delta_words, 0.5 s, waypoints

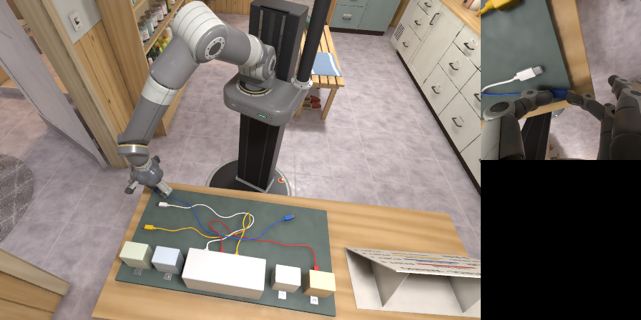R -303 853 529, 2 100 4, -88 0 47, 22, tips 0 -26 159, 30 95 176, 0 19 160, -30 100 174. Base. Camera 886, 3 78 63, 100 -4 0

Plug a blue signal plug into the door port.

R down 1 open 7t500496500i500500500m500504500r500500500 B500500500
